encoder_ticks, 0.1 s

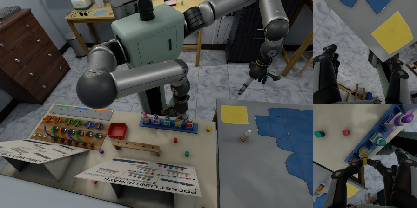R joints 112 17 -108 126 -68 14 11, 361 -40 879, -6 0 -100, -99 -12 6, 6, tips 0 -12 144, 23 78 145, 0 11 146, -23 78 145. L joints 138 68 -141 121 -77 11 -131, 418 393 890, -1 0 -100, 4 -100 0, 126, tips 0 76 145, 23 -74 147, 0 -74 147, -23 -74 147. Torso joints 648. Base. Camera 717 -275 1557, -57 21 -79, 48 87 -12
3321,2245,825,3483,1270,2203,2174,6,0,-12,144,23,78,145,0,11,146,-23,78,145,3613,2822,447,3426,1167,2172,562,126,0,76,145,23,-74,147,0,-74,147,-23,-74,147,648,0,0,2048

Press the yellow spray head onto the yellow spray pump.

3312,2243,817,3480,1273,2191,2171,0,0,16,126,23,78,145,0,-32,114,-23,78,145,3613,2820,447,3425,1168,2173,562,126,0,76,145,23,-74,147,0,-74,147,-23,-74,147,648,0,0,2048
